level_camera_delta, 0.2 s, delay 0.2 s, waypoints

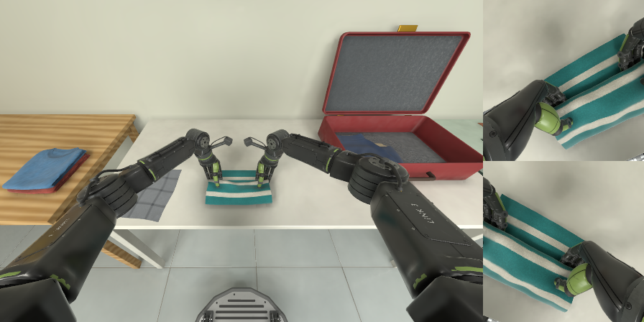R 74 590 437, -20 80 -57, 1 58 82, 27, tips 15 26 124, 21 68 125, 4 68 125, -13 68 122, -28 70 109. L -98 587 440, 19 80 -57, -2 -57 -82, 28, tips 15 -24 124, 21 -68 126, 4 -67 125, -13 -68 122, -28 -70 109. Base. Head 0 46. Camera 626, 0 72 69, 100 0 0

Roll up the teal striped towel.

R500494506521500500510t500495500i500505500m500505500r500505500l500505500 L500496506521499500507t500503500i500497500m500495500r500495500l500495500 B500500500 E500500
